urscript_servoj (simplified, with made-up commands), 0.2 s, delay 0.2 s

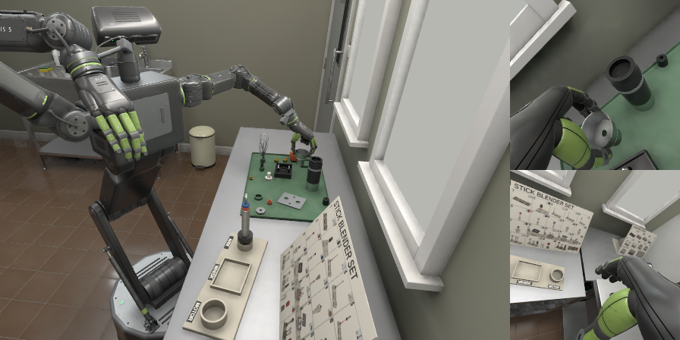R joints 2 137 28 116 120 -62 44, 391 -243 443, 0 0 -100, 100 0 0, 96, tips 15 -12 123, 21 106 124, 4 106 125, -13 107 122, -28 104 102. L joints 86 99 -97 112 57 -53 54, 394 527 129, 0 0 -100, -88 -47 0, 49, tips 15 -14 124, 24 -78 125, 6 -78 125, -10 -41 57, -21 -41 52. Torso joints 445. Base. Camera 953 -516 721, -53 68 -51, 78 63 3
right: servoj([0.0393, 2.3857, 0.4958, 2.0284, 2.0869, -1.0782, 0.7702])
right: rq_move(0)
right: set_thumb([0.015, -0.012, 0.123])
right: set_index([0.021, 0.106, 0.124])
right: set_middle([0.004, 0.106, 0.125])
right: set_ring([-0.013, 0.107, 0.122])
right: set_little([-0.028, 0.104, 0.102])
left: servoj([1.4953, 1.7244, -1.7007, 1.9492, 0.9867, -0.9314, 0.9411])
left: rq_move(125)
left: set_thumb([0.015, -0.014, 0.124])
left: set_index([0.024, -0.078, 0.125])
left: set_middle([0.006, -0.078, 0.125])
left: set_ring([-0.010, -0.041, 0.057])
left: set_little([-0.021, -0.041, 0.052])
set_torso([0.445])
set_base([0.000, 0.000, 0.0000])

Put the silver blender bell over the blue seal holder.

left: servoj([1.5432, 1.6352, -1.5605, 2.1322, 1.0101, -1.1984, 1.0584])
left: rq_move(164)
left: set_thumb([0.015, -0.025, 0.122])
left: set_index([0.023, -0.072, 0.125])
left: set_middle([0.006, -0.073, 0.124])
left: set_little([-0.022, -0.042, 0.051])
set_base([0.000, 0.000, 0.0003])
